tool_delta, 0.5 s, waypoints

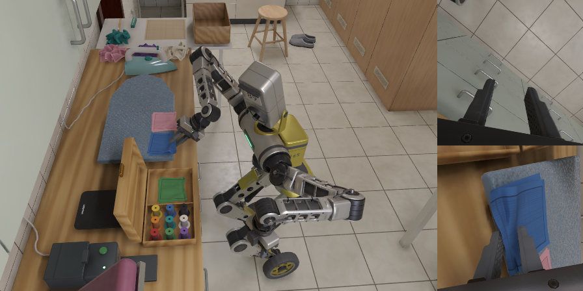R -155 1043 1076, -71 70 -6, -70 -71 -7, 20. L 157 1064 606, 0 100 0, 53 0 -85, 40. Base. Camera 1128, 2 70 71, 100 -3 0

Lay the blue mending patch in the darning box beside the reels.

R500500500500500500489 L500500500 B500500500
